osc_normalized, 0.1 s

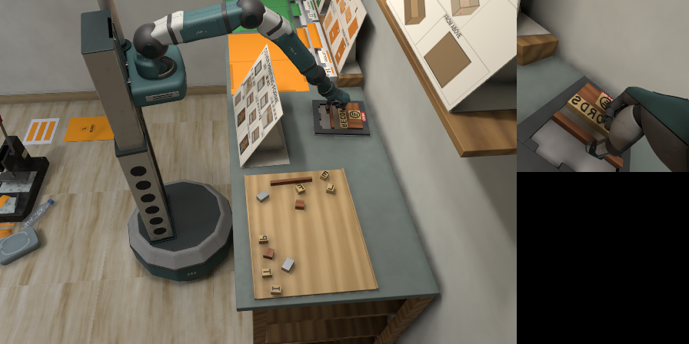R 745 -106 50, 3 9 -100, 95 -31 0, 9, tips 13 12 125, 19 31 79, 5 41 64. Base. Camera 76 -1222 1172, 18 61 -77, 96 -28 0

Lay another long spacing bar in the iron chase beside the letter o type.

[0.000, 0.000, -0.019, 0.000, 0.000, 0.000, 0.81, 0.000, 0.000, 0.000, 0.000, 0.003, -0.008, 0.000, 0.000, 0.000, 0.000, 0.000, 0.000]
